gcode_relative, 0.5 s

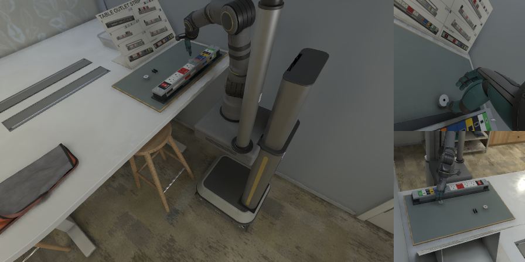R 444 -150 1077, 0 0 -100, 76 -65 -1, 39, tips 13 14 105, 17 65 105, 4 65 105. Base. Camera -219 618 1607, 42 -48 -77, -80 -59 -6

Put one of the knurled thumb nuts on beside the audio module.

G91 G1 X-1.5 Y-1.5 Z-33.9 A0.0 B0.0 C0.0 S39.2
